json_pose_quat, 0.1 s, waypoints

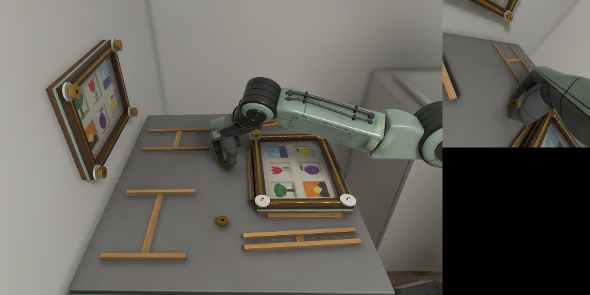R 684 343 800, 2 0 -100, 97 -23 2, 14, tips 19 33 149, 20 81 150, 8 52 90, -14 49 80. Base. Camera 186 765 1306, 63 -52 -58, -66 -75 -4
{"arm": {"position": [0.684, 0.343, 0.800], "rotation": [0.009, 0.785, 0.620, 0.008], "gripper": 0.014, "thumb": [0.019, 0.033, 0.149], "index": [0.020, 0.081, 0.150], "middle": [0.008, 0.052, 0.090], "ring": [-0.014, 0.049, 0.080]}, "base": [0.000, 0.000, 0.000]}

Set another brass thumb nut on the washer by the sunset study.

{"arm": {"position": [0.684, 0.342, 0.800], "rotation": [0.008, 0.785, 0.620, 0.009], "gripper": 0.006, "thumb": [0.019, 0.039, 0.149], "index": [0.020, 0.075, 0.150], "middle": [0.008, 0.052, 0.089]}, "base": [0.000, 0.000, -0.001]}
